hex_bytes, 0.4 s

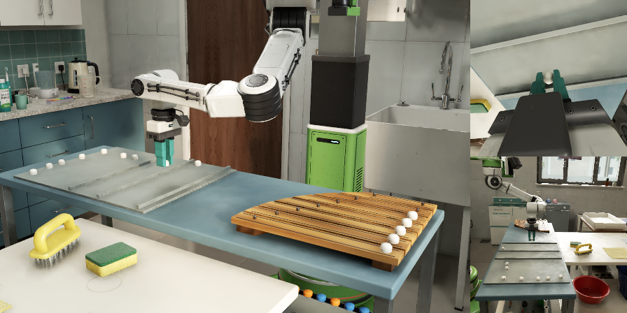R -203 395 1381, -1 100 0, 55 0 84, 21. Base. Camera 470, 0 27 96, 100 0 0

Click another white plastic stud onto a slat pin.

3A78AA74D800800800FFF800800800
